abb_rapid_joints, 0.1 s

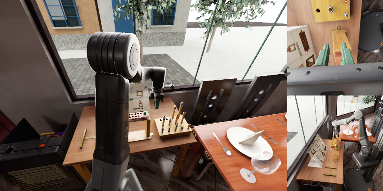R joints 47 31 81 0 68 -116, 351 -403 275, 0 1 -100, -94 35 0, 25. Torso joints 428. Base. Camera -94 -46 766, 70 -41 -59, -51 -86 0
MoveAbsJ [46.7,31.1,81.2,0.4,67.9,-116.3], vmax, fine, tool0;
g_MoveTo 25.4;
Set_torso [428.4];
Set_base [0.0,0.0,0.0];

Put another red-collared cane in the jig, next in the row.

MoveAbsJ [51.8,35.3,75.9,0.1,68.9,-121.2], vmax, fine, tool0;
Set_base [0.0,-0.1,0.0];
